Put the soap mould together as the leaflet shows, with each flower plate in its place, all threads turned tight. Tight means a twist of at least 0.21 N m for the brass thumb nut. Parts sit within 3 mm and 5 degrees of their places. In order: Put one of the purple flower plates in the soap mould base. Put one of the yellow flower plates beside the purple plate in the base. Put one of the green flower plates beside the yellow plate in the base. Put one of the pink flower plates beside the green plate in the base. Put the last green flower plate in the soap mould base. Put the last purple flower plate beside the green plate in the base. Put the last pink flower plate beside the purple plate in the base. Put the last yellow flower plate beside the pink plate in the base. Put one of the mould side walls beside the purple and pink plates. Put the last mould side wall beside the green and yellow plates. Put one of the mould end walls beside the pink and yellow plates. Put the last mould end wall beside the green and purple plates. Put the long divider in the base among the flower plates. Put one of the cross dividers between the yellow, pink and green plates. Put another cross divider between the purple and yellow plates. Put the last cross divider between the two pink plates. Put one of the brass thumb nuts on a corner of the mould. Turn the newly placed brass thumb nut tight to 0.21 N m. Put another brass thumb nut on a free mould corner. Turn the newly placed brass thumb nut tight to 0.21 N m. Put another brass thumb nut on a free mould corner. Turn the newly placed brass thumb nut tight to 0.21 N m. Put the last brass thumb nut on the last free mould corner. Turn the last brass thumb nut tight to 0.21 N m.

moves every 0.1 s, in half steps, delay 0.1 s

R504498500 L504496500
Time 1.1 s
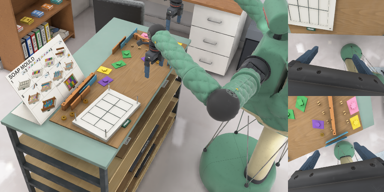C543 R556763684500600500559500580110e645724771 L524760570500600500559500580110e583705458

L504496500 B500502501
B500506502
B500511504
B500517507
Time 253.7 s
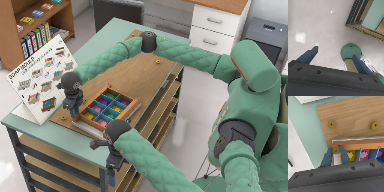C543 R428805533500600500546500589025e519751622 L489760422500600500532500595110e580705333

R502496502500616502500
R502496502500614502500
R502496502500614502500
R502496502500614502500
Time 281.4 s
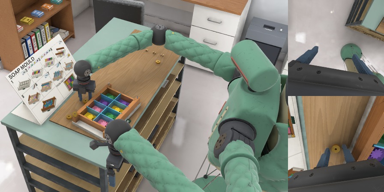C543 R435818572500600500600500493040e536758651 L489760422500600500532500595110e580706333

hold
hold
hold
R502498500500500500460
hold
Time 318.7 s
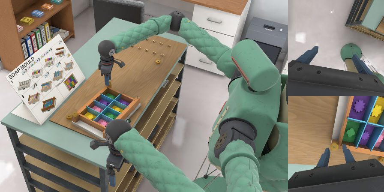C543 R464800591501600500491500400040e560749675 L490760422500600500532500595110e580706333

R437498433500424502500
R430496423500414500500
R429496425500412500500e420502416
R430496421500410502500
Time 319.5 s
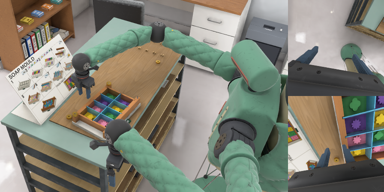C543 R435800560500600500589500455040e532750645 L489760422500600500532500595110e580705333

R429496425498412502500
R439498435500422502500
R454502448500438502500
R473520469500462502500
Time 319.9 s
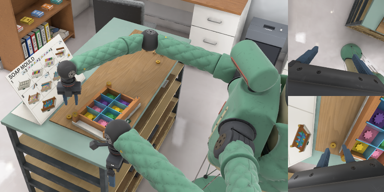C543 R421800546500600500599500512040e521751627 L489760422500600500532500595110e580705333

R488536489500482502500
R498538500
R500526502
R502512500
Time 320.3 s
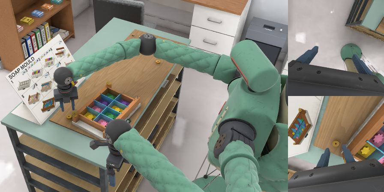C543 R418807543500600500597500525040e519754621 L489760422500600500532500595110e580705333

hold
hold
hold
hold
hold
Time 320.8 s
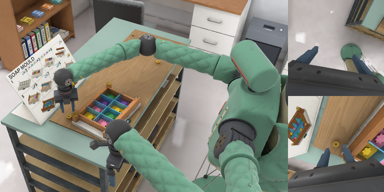C543 R418808542499600500597501524040e518755621 L489760422500600500532500595110e580705333

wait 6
R502500500
R502508498
R502522498500498500500
R502536500
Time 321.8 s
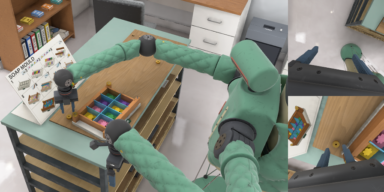C543 R418809542500600500597501524040e518756621 L489760422500600500532500595110e580705333

R502544502
R504542502
R504528502
R504514500
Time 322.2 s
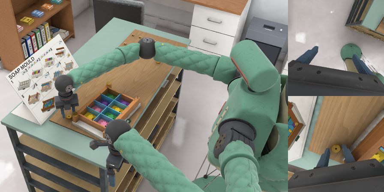C543 R418818542500600500597500525040e518760621 L489760422500600500532500595110e580705333

R502504500
hold
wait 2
R502496502500500500460
hold
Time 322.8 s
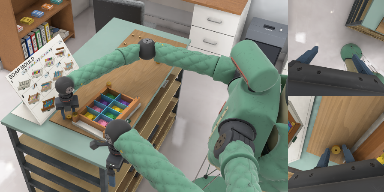C543 R418820542500600500597500525040e518761621 L489760422500600500532500595110e580705333

hold
hold
hold
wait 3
R504490500
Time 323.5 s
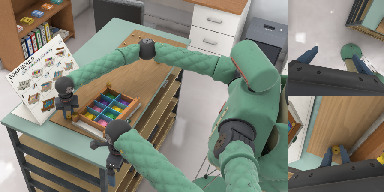C543 R418820542500600500597500525025e518761621 L489760422500600500532500595110e580705333

R504476500
R504448502
R504422502
R508406498500494500500
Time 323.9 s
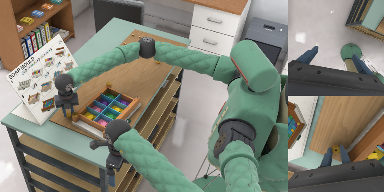C543 R418813542500600500597500525025e518759621 L489760422500600500532500595110e580705333

R519408489500482500500
R541434476500458500500
R562462463500436500500
R578484452500418500500
